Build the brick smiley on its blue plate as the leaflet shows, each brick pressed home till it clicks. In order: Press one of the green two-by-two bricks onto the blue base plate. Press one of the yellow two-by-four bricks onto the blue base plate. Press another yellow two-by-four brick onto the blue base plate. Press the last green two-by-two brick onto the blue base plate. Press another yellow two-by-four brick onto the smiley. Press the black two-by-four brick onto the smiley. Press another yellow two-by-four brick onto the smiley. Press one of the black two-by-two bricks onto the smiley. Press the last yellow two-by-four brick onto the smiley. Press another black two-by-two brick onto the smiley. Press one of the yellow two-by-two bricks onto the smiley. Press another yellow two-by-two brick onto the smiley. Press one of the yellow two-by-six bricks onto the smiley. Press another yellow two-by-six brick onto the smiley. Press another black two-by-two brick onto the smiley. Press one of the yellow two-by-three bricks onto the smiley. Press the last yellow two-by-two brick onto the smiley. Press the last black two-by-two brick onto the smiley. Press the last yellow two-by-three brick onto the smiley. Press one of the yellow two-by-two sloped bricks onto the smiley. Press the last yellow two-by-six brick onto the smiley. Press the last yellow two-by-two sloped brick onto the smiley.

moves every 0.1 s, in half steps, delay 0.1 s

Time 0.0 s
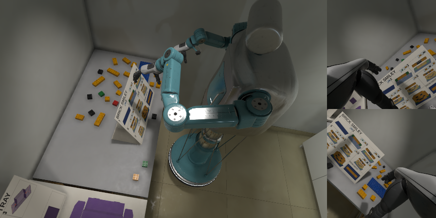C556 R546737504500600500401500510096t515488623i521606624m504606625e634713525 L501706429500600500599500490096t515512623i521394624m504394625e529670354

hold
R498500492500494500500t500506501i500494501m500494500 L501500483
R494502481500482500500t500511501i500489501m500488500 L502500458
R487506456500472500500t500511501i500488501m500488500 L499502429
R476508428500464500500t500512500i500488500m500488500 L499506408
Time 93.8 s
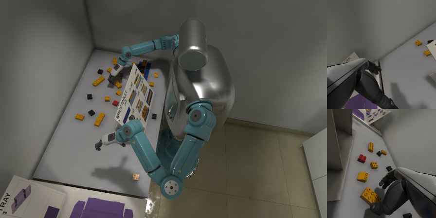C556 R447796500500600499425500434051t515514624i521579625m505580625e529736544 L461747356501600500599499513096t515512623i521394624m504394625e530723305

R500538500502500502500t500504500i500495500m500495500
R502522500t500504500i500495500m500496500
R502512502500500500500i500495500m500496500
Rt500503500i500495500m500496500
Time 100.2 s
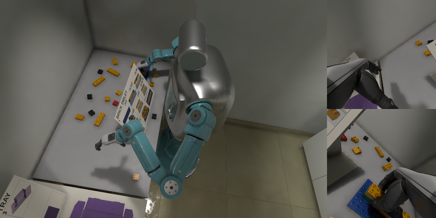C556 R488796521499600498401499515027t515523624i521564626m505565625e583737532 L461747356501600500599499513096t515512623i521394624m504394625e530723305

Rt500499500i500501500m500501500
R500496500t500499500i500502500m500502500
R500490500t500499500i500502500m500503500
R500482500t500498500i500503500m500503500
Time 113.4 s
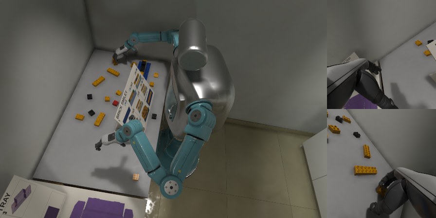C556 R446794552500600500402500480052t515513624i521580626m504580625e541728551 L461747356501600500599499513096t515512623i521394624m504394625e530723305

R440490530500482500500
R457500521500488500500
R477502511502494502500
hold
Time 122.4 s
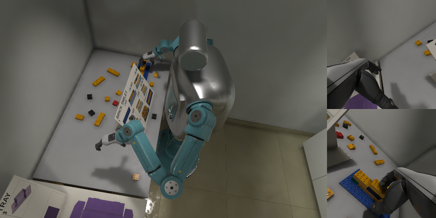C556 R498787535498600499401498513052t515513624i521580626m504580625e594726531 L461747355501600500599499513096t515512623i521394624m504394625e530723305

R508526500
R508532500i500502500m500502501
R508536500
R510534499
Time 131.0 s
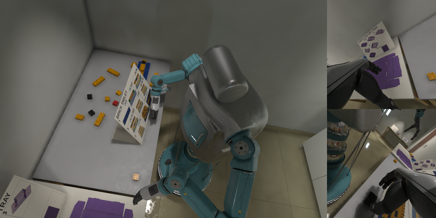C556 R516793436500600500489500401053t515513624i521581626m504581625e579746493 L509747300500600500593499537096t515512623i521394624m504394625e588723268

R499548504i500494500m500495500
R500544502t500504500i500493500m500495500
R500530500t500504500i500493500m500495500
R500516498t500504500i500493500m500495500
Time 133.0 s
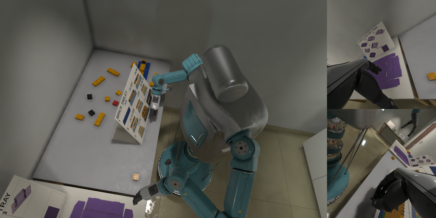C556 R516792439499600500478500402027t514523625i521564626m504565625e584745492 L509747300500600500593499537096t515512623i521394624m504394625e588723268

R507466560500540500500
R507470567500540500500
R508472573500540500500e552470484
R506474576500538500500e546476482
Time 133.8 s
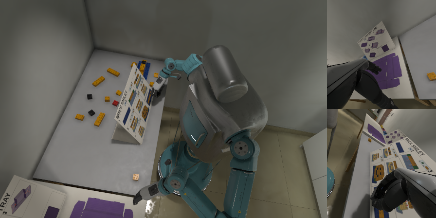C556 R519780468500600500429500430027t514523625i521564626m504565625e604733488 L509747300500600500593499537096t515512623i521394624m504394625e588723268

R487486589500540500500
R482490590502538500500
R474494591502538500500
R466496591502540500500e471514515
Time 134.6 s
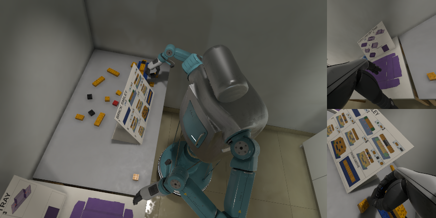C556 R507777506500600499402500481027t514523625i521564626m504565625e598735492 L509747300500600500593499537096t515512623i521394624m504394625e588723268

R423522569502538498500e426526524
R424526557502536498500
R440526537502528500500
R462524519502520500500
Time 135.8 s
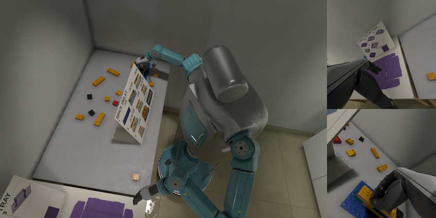C556 R487789524500600499402500518027t515523625i521564626m504565625e577743497 L509747300500600500593499537096t515512623i521394624m504394625e588723268

R500512502
R502506502
R500502502
hold
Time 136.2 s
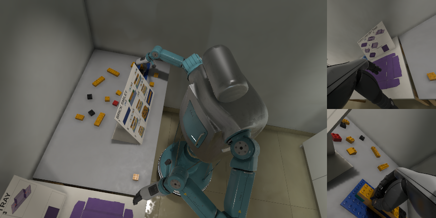C556 R487791525500600499402500517027t515523625i521564626m504565625e577744496 L509747300500600500593499537096t515512623i521394624m504394625e588723268

R500500500
hold
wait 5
R500506500t503525493i499483494m501493498
R502510500498500498500t503526492i499482493m501493497
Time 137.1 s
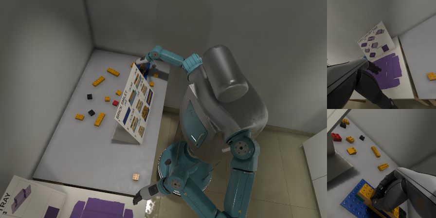C556 R487791525500600499402500517027t515523625i521564626m504565625e577744496 L509747300500600500593499537096t515512623i521394624m504394625e588723268

R502512500t503527492i499481493
R502516500
R504518501
R504520501
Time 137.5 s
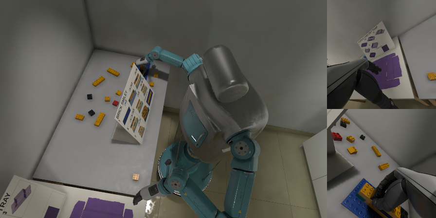C556 R487792525500600499402500517026t515523625i520564626m504565625e577744496 L509747300500600501593499537096t515512623i521394624m504394625e588723268

hold
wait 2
R502510500t501514497i500491497m500497499
R500504500t500501500i500500501m500500501
R500502502t500499500i500501500m500501500
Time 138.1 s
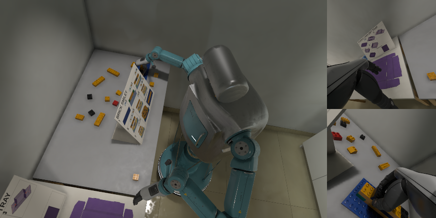C556 R487792525500600499402501517027t515523625i521564626m504565625e577744496 L509747300500600501593499537096t515512623i521394624m504394625e588723268

R500496500500500500500t500499500i500501500m500502500
R502474498500498502500t500499499i500502499m500502499
R505448497500494502500t500498500i500502500m500503500
R525434497500484502500t500493500i500512499m500508500
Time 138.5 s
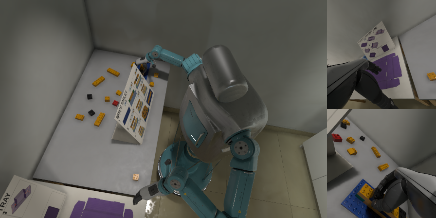C556 R487789525500600499401500516031t515521624i521566626m504567625e577744497 L509747300500600500593499537096t515512623i521394624m504394625e588723268

R548434493500472500500t500490500i500515500m500512501
R564442484500464500500t500494500i500511500
R564450474500460500500
R558460462500460500500m500502500
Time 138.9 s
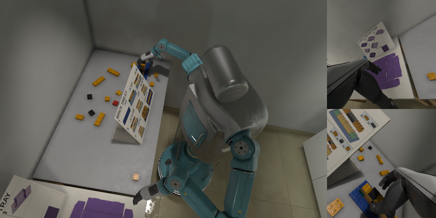C556 R497776522500600499400500496052t514513624i521580626m504579625e585736500 L509747300500600500593499537096t515512623i521394624m504394625e588723268

R550470453500460500500
R542478443498460498500
R535486437498460498500
R526492428498460500500
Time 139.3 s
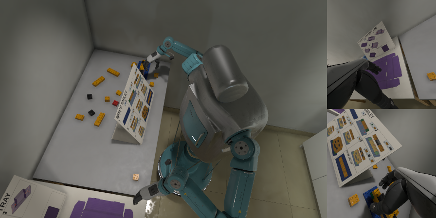C556 R507769512500600500406500467053t514513624i521580626m504580625e594731499 L509747300500600500593499537096t515512623i521394624m504394625e588723268

R522496421500460500500
R515500413500460500500
R509504404498462500500
R504508397498462500500
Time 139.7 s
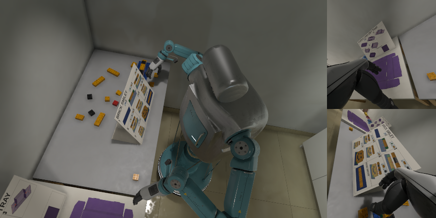C556 R511769495500600500419500441053t514513624i521580626m504580625e598730497 L509747300500600500593499537096t515512623i521394624m504394625e588723268

R499510392500462500500e481514502
R495514389500464500500e471520504
R491514388498466500500e460524508
R489514390498470500500
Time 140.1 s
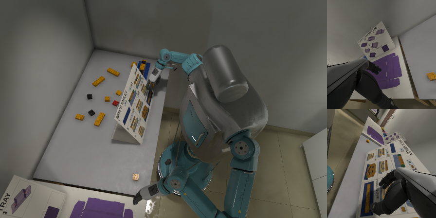C556 R511771471500600501437501422052t514513624i521580626m504580625e594733497 L509747300500600500593499537096t515512623i521394624m504394625e588723268

R487514389498472500500
R485516389498474500500
R483516391500476500500
R483516391500478502500e415544486
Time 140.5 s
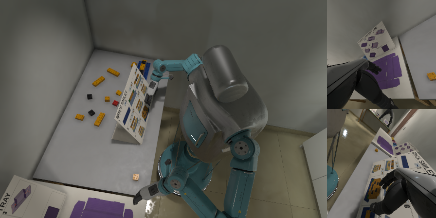C556 R508775448501600500455501411052t514513624i521580626m504580625e582738500 L509747300500600500593499537096t515512623i521394624m504394625e588723268

R483516391498478502500e414550471
R481514388498480500500e410552460
R481514390498482500500e413550446
R481516390498484500500e421548434
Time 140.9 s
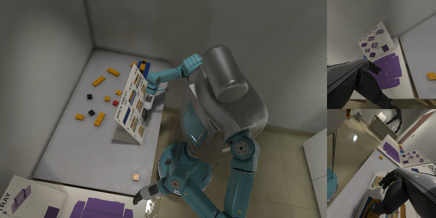C556 R505778425500600501469501405052t514513624i521580626m504580625e563748495 L509747300501600500593499537096t515512623i521394624m504394625e588723268

R481516388498486500500e428546421
R481514388498488502500e436540412
R483514389498488502500e444532410
R483514389498490500500e449524407
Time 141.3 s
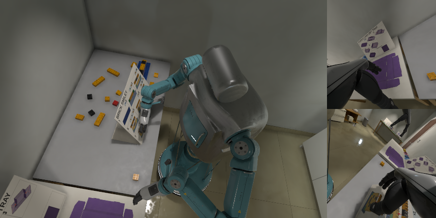C556 R501782401500600500479500402052t514513624i521580626m504580625e547758479 L509747300501600500593499537096t515512623i521394624m504394625e588723268

R483512389500490500500e456518404
R485512389500492500500
R485512387498494502500
R487512387498494502500e449490425
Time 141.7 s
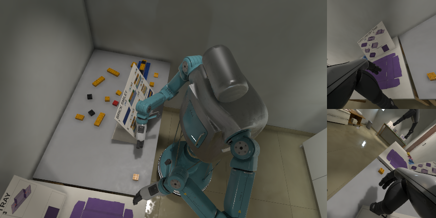C556 R497784378501600501485501401052t515513624i521580626m504580625e537762458 L509747300500600500593499537096t515512623i521394624m504394625e588723268

R487512389e432476440
R487512389498498500500e428468443
R489514390e435464436
R492516395e460470425
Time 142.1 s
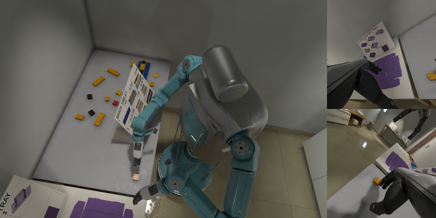C556 R495787354500600501488501401052t515513624i521580626m504580625e524758443 L509747300501600500593499537096t515512623i521394624m504394625e588723268

R494518405
R498522426498498500500
R499524451
R499518475
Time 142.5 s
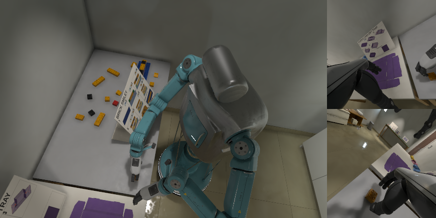C556 R494791336500600501489501401052t515513624i521580626m504580625e518752427 L509747300500600500593499537096t515512623i521394624m504394625e588723268

R500506492498500502500
hold
hold
hold
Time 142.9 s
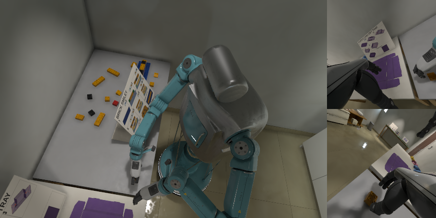C556 R494793334500600500490500401052t515513624i521580626m504580625e519751425 L509747300500600500593499537096t515512623i521394624m504394625e588723268

R496526501498498498500t501506500i500495500m500495500
R494548501
R496550501i501494500m500495500
R500538500t500504500i501493500m500495500
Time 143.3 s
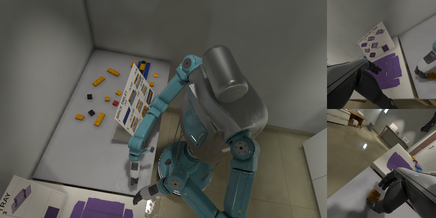C556 R493799334501600500491500400044t515517625i521576626m504576625e519752425 L509747300500600500593499537096t515512623i521394624m504394625e588723268

R502524500t500504500i500493500m500495500
R500512500t500504500i500493500m500495500
Rt500504500i500493500m500495500
Rt500504500i500493500m500495500
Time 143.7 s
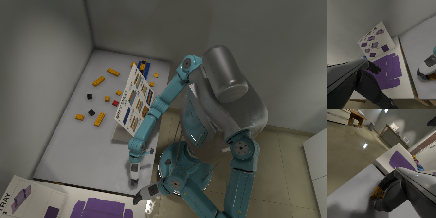C556 R493803334501600500491500400033t515522625i521568626m504570625e520752424 L509747300500600500593499537096t515512623i521394624m504394625e588723268

R500500500t499500500i500498500m500495500
Ri500499499m500495500
Rt500503500i500495499m500499500
Rt501510498i499492498m500499499
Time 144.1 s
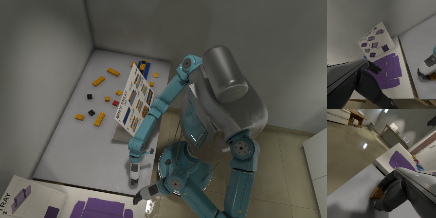C556 R493803334501600500491500400030t515521625i521565626m504565626e521752424 L509747300500600500593499537096t515512623i521394624m504394625e588723268

Rt501517496i499489497m500498498
Rt502520495i499488496m500496498
Rt502518496i500487496m500495498
R500488500
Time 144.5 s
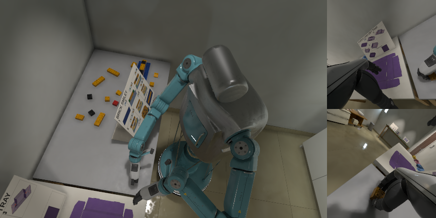C556 R493803334501600500491500400027t515523624i521564626m504566625e521752424 L509747300500600500593499537096t515512623i521394624m504394625e588723268

R498464500
R496450499
R498452500
R498466500
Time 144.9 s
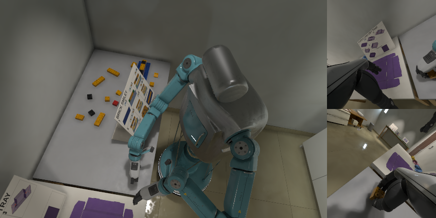C556 R493796334501600499490500400027t515523624i522564626m504566625e519752425 L509747300500600500593499537096t515512623i521394624m504394625e588723268

hold
R500496500
hold
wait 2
R500500498e478488510
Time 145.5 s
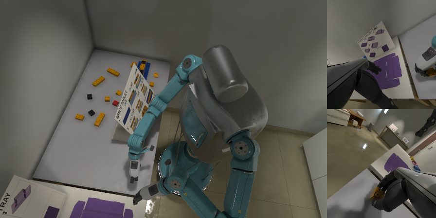C556 R493793334501600500491500400027t515523624i522564626m504566625e518751425 L509747300500600500593499537096t515512623i521394624m504394625e588723268

Re455474520
Re445464522
Re448460518
Re451458513
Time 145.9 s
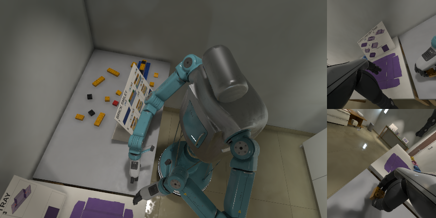C556 R493793334500600500490500400027t515523624i522564626m504566625e511746428 L509747300500600500593499537096t515512623i521394624m504394625e588723268

Re453456509
Re456452506
Re459448502
Rt503518496e462446499
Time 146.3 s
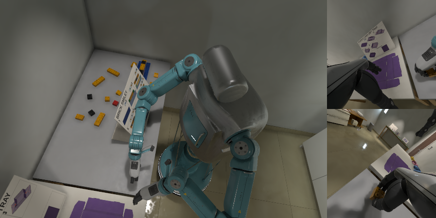C556 R493793334500600500490500400027t515523624i522564626m504566625e501737429 L509747300500600500593499537096t515512623i521394624m504394625e588723268

Re468450496
R500500502
hold
hold
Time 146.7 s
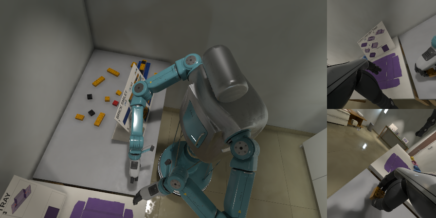C556 R492793334500600500490500400027t515523625i522564626m504565625e495728429 L509747300500600500593499537096t515512623i521394624m504394625e588723268

hold
R495478517500504500500
R488456539500510500500
R484440562498512500500e472472570
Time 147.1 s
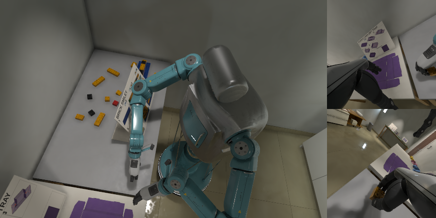C556 R492790337500600499488499401027t515523625i522564626m504565625e494728430 L509747300500600501593499537096t515512623i521394624m504394625e588723268

R483436578500508500500
R485432587500506500500
R488432591500506500500
R492434594502506498500
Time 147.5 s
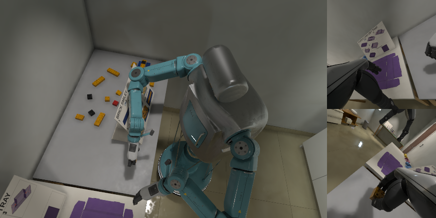C556 R489776353500600498482498402027t515523625i522564626m504565625e489721447 L509747300500600501593499537096t515512623i521394624m504394625e588723268

R492434592502506498500
R494436593500508498500
R496438595500508500500
R497438597502508500500e521450594
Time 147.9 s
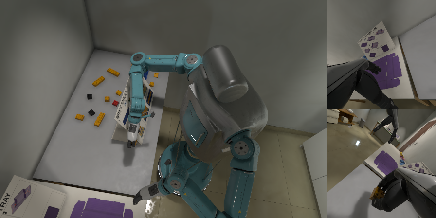C556 R487763373500600498477498403027t515523625i522564626m504565625e489714467 L509747300500600501593499537096t515512623i521394624m504394625e588723268

R497438597502510498500e529446591
R499440598502510498500
R499442598500512498500
R501446600500512498500
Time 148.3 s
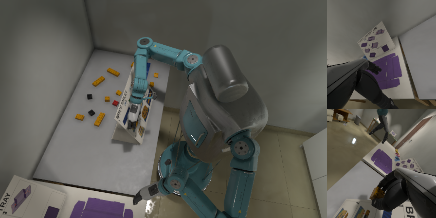C556 R487750393499600499470499405027t515523625i522564626m504565625e495703487 L509747300500600501593499537096t515512623i521394624m504394625e588723268

R501446600500514498500
R503448602502514498500
R504450603502514498500
R504454605500516500500
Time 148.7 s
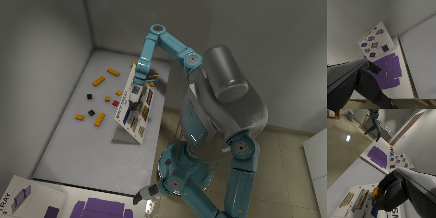C556 R487739415500600499460499408027t515523625i522564626m504565625e510694506 L509747300500600501593499537096t515512623i521394624m504394625e588723268

R504456607500518500500
R504460607500520498500
R503466609500522498500e619480535
R503470611502524498500
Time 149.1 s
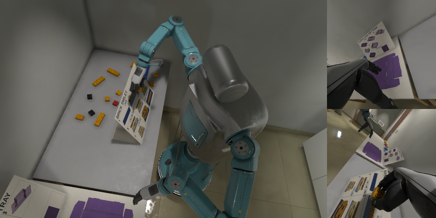C556 R488730437500600499448499415027t515523625i522564626m504565625e535686519 L509747300500600501593499537096t515512623i521394624m504394625e588723268

R505476611502526498500
R507482611500528500500
R506490613500528500500e600498497
R505502613502530498500e585500492
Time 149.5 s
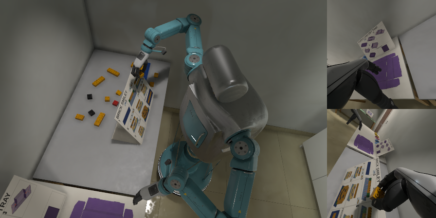C556 R489725460500600499432499426027t515523625i522564626m504565625e559683522 L509747300500600501593499537096t515512623i521394624m504394625e588723268

R503512613502534498500e576500488
R503524611502538498500e566502486
R502534606502538500500
R499550598502538500500
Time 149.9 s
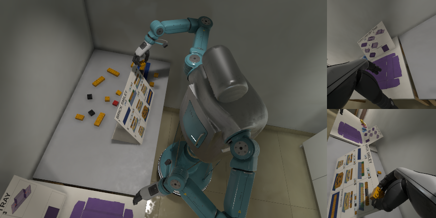C556 R490728484500600499416500446027t515523625i522564626m504565625e576684520 L509747300500600501593499537096t515512623i521394624m504394625e588723268

R497562589500540500500
R497574581500540500500
R494584572502540498500
R492592562502538498500t504518496i498487496m500496499e491510504
